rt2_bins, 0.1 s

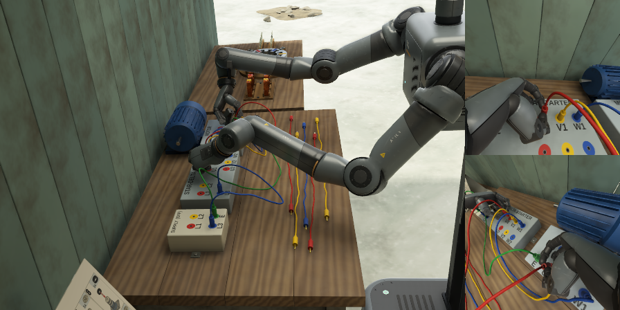R 649 -220 96, -61 46 -64, 79 39 -47, 0, tips 8 40 105, 25 54 109, 6 45 63, -14 43 56. L 715 28 79, 6 -66 -74, -97 -21 11, 1, tips 18 -33 108, 25 -56 110, 6 -45 63, -14 -44 56. Base. Camera 405 1353 814, 15 -87 -47, -99 -12 -10

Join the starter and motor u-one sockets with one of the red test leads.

0 128 128 128 127 131 129 255 128 128 128 128 128 128 128 128 128 128 128 128 128 128 127 128 128 128 255 128 128 128 128 128 128 128 128 128 128 128 128 128 128 128
